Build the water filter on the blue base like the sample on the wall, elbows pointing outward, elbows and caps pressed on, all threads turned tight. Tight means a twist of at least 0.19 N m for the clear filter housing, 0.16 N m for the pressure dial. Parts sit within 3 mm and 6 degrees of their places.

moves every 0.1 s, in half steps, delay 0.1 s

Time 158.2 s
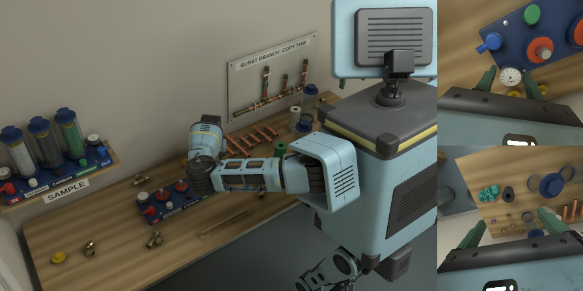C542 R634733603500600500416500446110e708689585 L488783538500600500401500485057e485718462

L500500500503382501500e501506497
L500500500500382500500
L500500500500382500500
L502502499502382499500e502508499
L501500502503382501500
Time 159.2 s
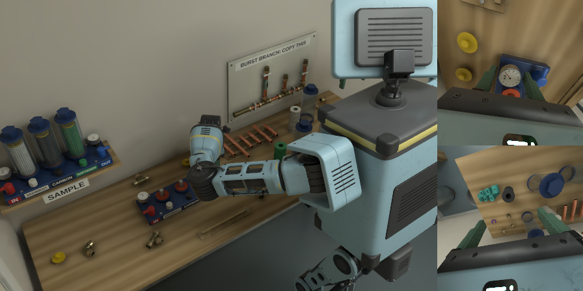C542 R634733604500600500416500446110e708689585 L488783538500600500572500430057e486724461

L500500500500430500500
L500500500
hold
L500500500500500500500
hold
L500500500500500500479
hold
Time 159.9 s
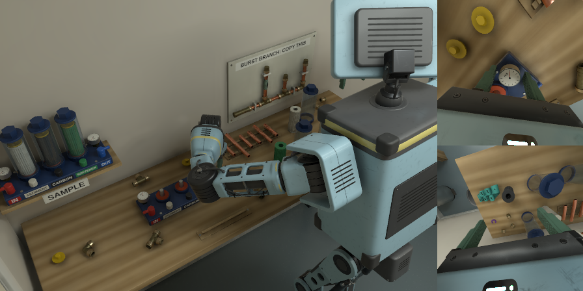C542 R634733603500600500416500446110e708689585 L488783538500600500590500455057e487725461

hold
hold
L500500500500508500500
L500500500500546500495
L500500500500586500500e496486500
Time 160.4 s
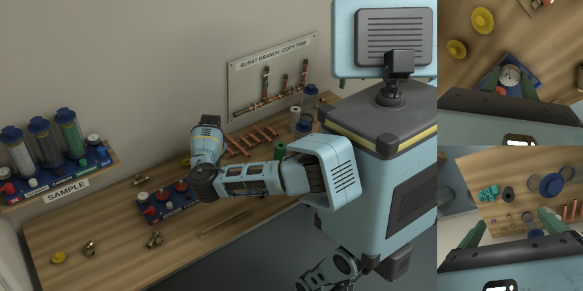C542 R634733604500600500416500446110e708689585 L488783538500600500586500450041e487725461

L500500500500606500500
L500500500498610501500
L500500500498610501500
L498500501497610499500
L498500501497610499500e495486504
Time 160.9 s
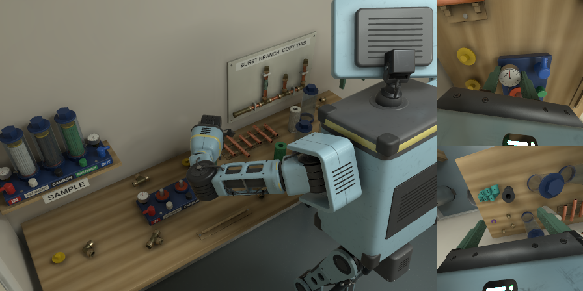C542 R634733603500600500416500446110e708689584 L488783538500600501506501400041e486722461

L498500501497610499500
L498500501498610501500
L499500503498610501500
L499500503498610501500
L499500503498610501500e499486507
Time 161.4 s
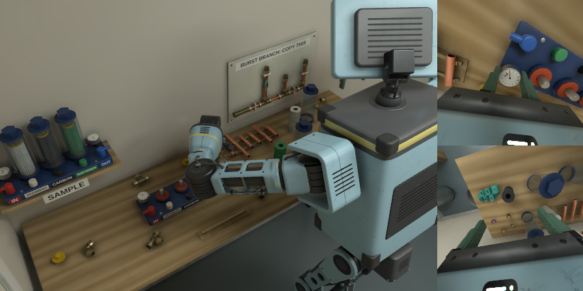C542 R634733603500600500416500446110e708689585 L488783537501600501418501443041e485720461

L499500503499610503500
L499498503499610503500
L502498504499610503500
L502498504499610503500
L502498504498610501500e498488505
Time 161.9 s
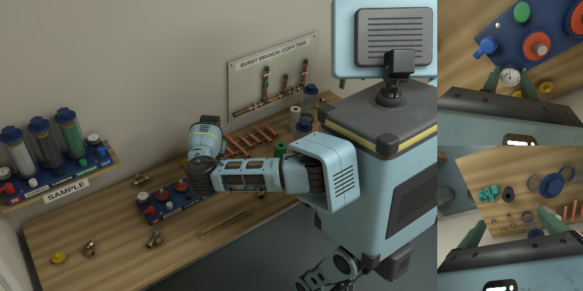C542 R634733603500600500416500446110e708689584 L488783537501600500409501541041e484717462

L502498504500610500500
L502498504500612500500
L503498501500612500500
L503498501500610500500
L503498501497610499500e498488505
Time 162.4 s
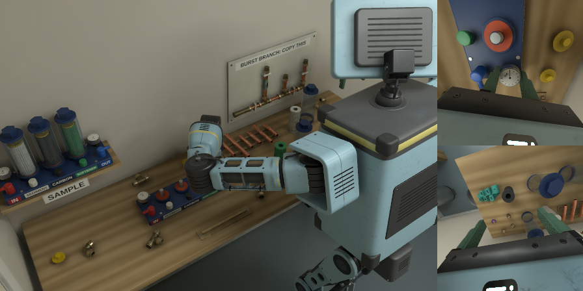C542 R634733603500600500416500446110e708689585 L488783538500600500479500598041e484716462

L503498501497610499500
L503498501497610499500
L502498499497610499500
L502498499498610501500
L502498499498610501500e500488504
